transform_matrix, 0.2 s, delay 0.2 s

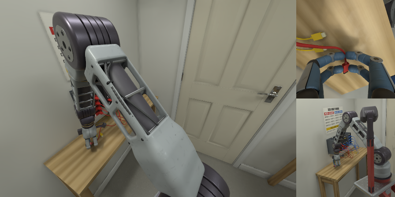R 806 124 849, 2 10 -99, -98 19 0, 0, tips 18 -8 130, 18 6 130, -18 13 131, -18 -14 129. Base. Camera 277 132 1414, 65 -56 -51, -65 -76 0
matrix: -0.187 -0.982 0.018 0.806 -0.977 0.188 0.100 0.124 -0.101 0.001 -0.995 0.849; gripper: 0.000; thumb: 0.018 -0.008 0.130; index: 0.018 0.006 0.130; middle: -0.018 0.013 0.131; ring: -0.018 -0.014 0.129
base: 0.000 0.000 0.000

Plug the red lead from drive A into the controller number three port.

matrix: -0.154 -0.988 0.008 0.769 -0.987 0.155 0.051 0.116 -0.052 0.000 -0.999 0.836; thumb: 0.019 0.003 0.123; index: 0.018 -0.011 0.119; middle: -0.018 -0.005 0.119; ring: -0.018 0.003 0.120
